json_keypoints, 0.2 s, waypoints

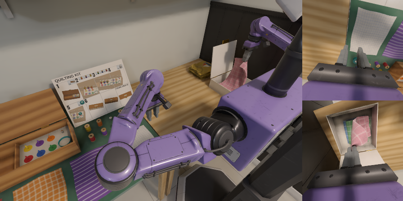R 387 -465 245, 0 2 -100, 5 100 2, 2. L 347 287 180, 0 0 -100, -1 100 0, 29. Base. Camera -65 541 717, 64 -38 -67, -53 -85 -2
{"right": {"points": [386.9, -467.3, 365.1, 386.7, -476.4, 245.0, 387.8, -454.3, 245.3]}, "left": {"points": [346.9, 287.2, 299.8, 346.7, 311.2, 179.8, 347.0, 262.7, 179.9]}, "base": [0.0, 0.0, 0.000]}

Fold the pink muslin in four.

{"right": {"points": [386.4, -426.2, 402.3, 386.4, -429.6, 282.0, 387.4, -409.7, 283.1]}, "left": {"points": [346.4, 286.5, 299.9, 346.9, 311.1, 179.9, 347.1, 262.6, 179.8]}, "base": [0.1, 0.0, 0.000]}
